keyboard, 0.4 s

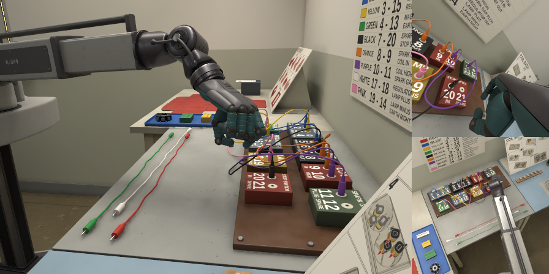R 55 201 551, -3 98 -20, 79 -10 -61, 6, tips 17 30 104, 18 66 105, 6 36 87, -8 31 78, -18 33 70. Base. Camera 314, -1 30 95, 100 2 0

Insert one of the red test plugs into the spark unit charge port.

> a65 f23 s31 k12 q7 j8 x1
